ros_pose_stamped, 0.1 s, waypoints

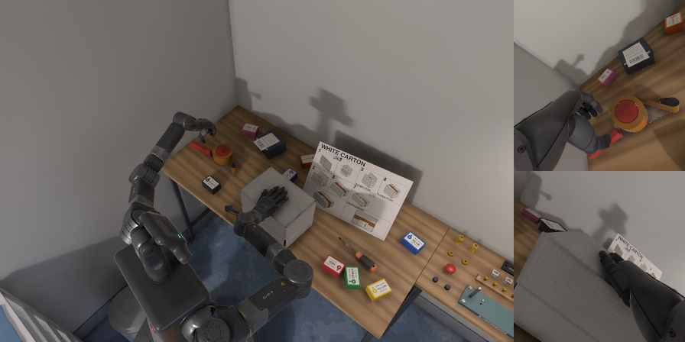R 504 145 938, 41 11 -91, 88 23 42, 30, tips 55 104 74, 27 143 97, 4 154 102, -18 145 97, -40 123 85. L 524 641 962, 2 2 -100, -97 -24 -3, 44, tips 15 -17 124, 21 -76 125, 4 -77 125, -13 -77 121, -28 -79 109. Base. Camera -23 -523 2273, 36 51 -78, 79 -61 -3
right_pose: {position: {x: 0.5038, y: 0.1454, z: 0.9384}, orientation: {x: 0.597, y: 0.772, z: 0.173, w: 0.131}}
right_gripper: {position: 0.0296}
right_thumb: {thumb_x: 0.0553, thumb_y: 0.1038, thumb_z: 0.0744}
right_index: {index_x: 0.0272, index_y: 0.1431, index_z: 0.0966}
right_middle: {middle_x: 0.0043, middle_y: 0.1537, middle_z: 0.1020}
right_ring: {ring_x: -0.0177, ring_y: 0.1449, ring_z: 0.0975}
right_little: {little_x: -0.0401, little_y: 0.1232, little_z: 0.0850}
left_pose: {position: {x: 0.5242, y: 0.6413, z: 0.9621}, orientation: {x: -0.788, y: 0.615, z: -0.002, w: 0.014}}
left_gripper: {position: 0.0441}
left_thumb: {thumb_x: 0.0149, thumb_y: -0.0174, thumb_z: 0.1241}
left_index: {index_x: 0.0210, index_y: -0.0764, index_z: 0.1252}
left_middle: {middle_x: 0.0039, middle_y: -0.0765, middle_z: 0.1251}
left_ring: {ring_x: -0.0127, ring_y: -0.0771, ring_z: 0.1215}
left_little: {little_x: -0.0277, little_y: -0.0788, little_z: 0.1092}
base: {forward: 0.0000, left: 0.0000, turn_left: 0.000}

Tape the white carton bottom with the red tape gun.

right_pose: {position: {x: 0.5040, y: 0.1447, z: 0.9323}, orientation: {x: 0.599, y: 0.774, z: 0.161, w: 0.124}}
right_gripper: {position: 0.0277}
right_thumb: {thumb_x: 0.0542, thumb_y: 0.1028, thumb_z: 0.0753}
right_index: {index_x: 0.0272, index_y: 0.1411, index_z: 0.0996}
right_middle: {middle_x: 0.0053, middle_y: 0.1487, middle_z: 0.1070}
right_ring: {ring_x: -0.0170, ring_y: 0.1431, ring_z: 0.0997}
right_little: {little_x: -0.0400, little_y: 0.1232, little_z: 0.0850}
left_pose: {position: {x: 0.5225, y: 0.6714, z: 0.9494}, orientation: {x: -0.829, y: 0.559, z: 0.001, w: 0.000}}
left_gripper: {position: 0.0439}
left_thumb: {thumb_x: 0.0150, thumb_y: -0.0174, thumb_z: 0.1239}
left_index: {index_x: 0.0210, index_y: -0.0770, index_z: 0.1252}
left_middle: {middle_x: 0.0039, middle_y: -0.0748, middle_z: 0.1251}
left_ring: {ring_x: -0.0127, ring_y: -0.0765, ring_z: 0.1214}
left_little: {little_x: -0.0276, little_y: -0.0786, little_z: 0.1093}
base: {forward: 0.0004, left: 0.0003, turn_left: 0.001}
